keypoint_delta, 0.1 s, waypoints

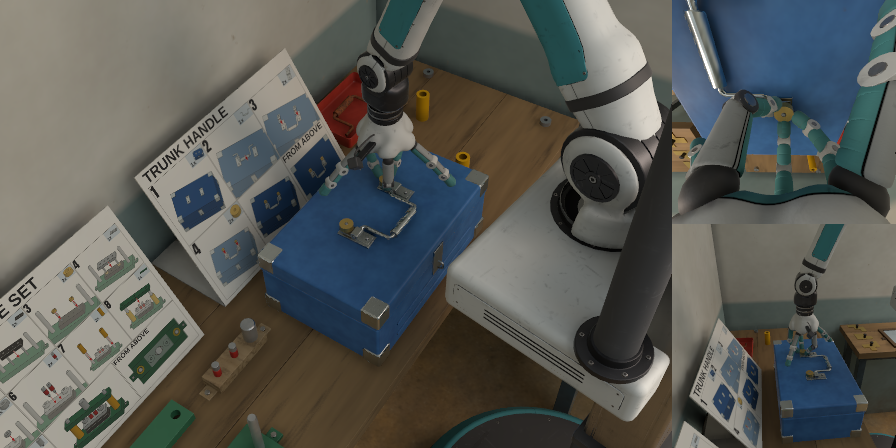R 36 1037 1018, 0 100 1, -5 -1 100, 19, tips 0 -18 146, 112 -36 129, 11 15 147, -10 14 147, -111 -36 130. Base. Camera 1213, -4 75 66, 100 5 0

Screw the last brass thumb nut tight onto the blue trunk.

R500500500498501515502501483t500525483i494502505m486481485r513482485l506502505 B500500500
